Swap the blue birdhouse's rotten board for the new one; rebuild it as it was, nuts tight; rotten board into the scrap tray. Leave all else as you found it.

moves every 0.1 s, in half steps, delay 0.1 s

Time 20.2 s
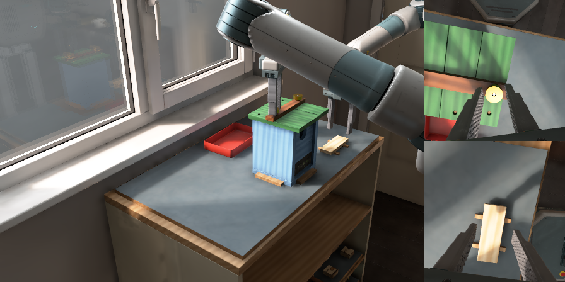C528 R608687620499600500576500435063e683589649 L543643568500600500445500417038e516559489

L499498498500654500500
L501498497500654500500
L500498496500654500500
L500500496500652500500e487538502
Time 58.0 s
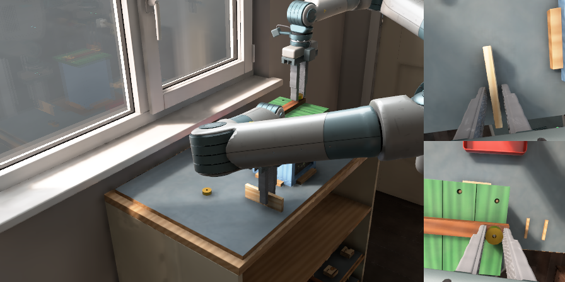C528 R565644595500600500552500585029e637573640 L534698531500600500565500576027e500613455

R503498496500394500500
R503498496500440500500
hold
hold
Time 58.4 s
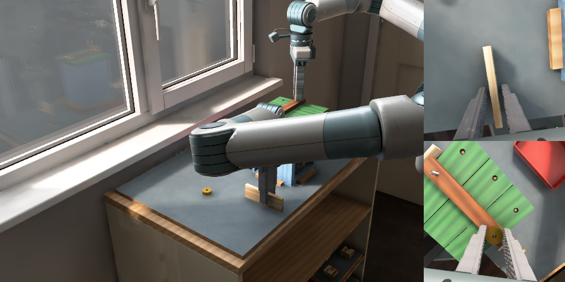C528 R565644595500600500499500600029e637575640 L534698531500600500565500576027e500613455

hold
hold
R503498496500548500510
R503498496500596500509e498486496
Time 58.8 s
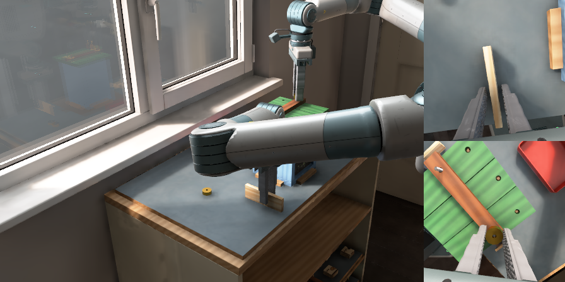C528 R565644595500600500498500600029e637575640 L534698531500600500565500576027e500613455

R502498499500634500500
R502496499500648500500
R502498499500652500500e499478494
R501498497500652500500
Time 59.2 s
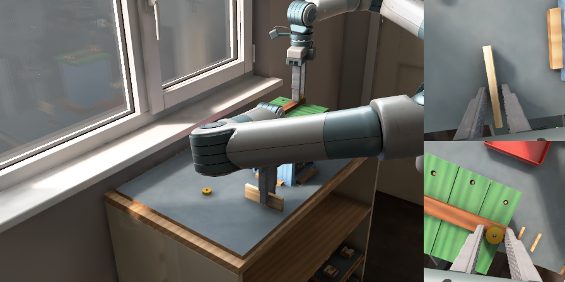C528 R565644594500600500563500578038e637572639 L534698531500600500565500576027e500613455

R502498499500654500500
R501498497500654500500e499476494
R502498499500654500500
R502498499501652502500
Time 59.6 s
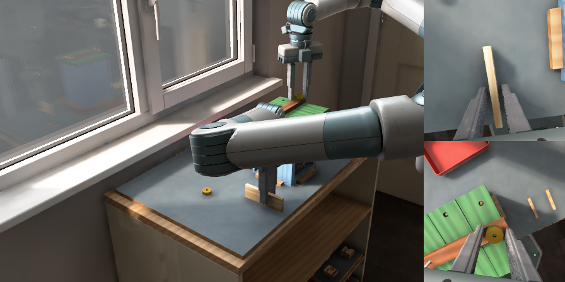C528 R565644594500600500600500504038e637567638 L534698531500600500565500576027e500613455

R502498499501652502500e501476493
R502498499501654502500
R501498497500654500500e500472491
R501498497498654501500
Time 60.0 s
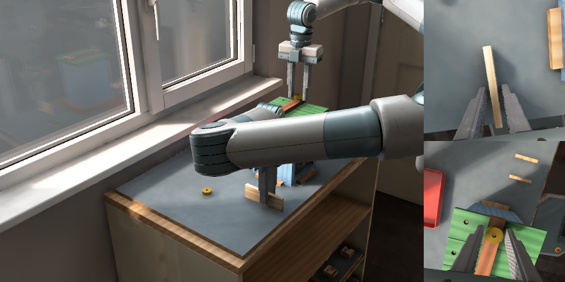C528 R565644595500600500569500427038e638563637 L534698531500600500565500576027e500613455

R501498497500654500500e497472488
R502498499500654500500
R502498499500652500500e498468486
R502498499500652500500
